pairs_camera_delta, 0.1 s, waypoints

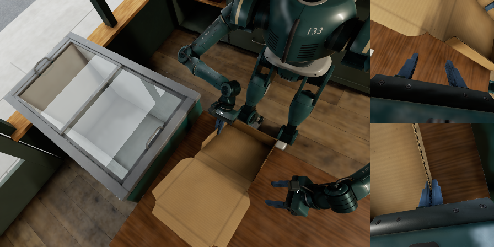R 146 32 980, -16 80 58, -80 -44 40, 2. L 297 238 745, -52 21 83, 48 -73 48, 60. Base. Camera 1800, -20 -42 -88

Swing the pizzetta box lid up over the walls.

R: position x=+3 y=-12 z=-6 rotation rx=-4.8 ry=-2.8 rz=+2.0 grip=-2 | L: position x=-7 y=+11 z=-10 rotation rx=-3.0 ry=-2.3 rz=+8.3 | base forward=-1 left=+0 turn_left=+0.0
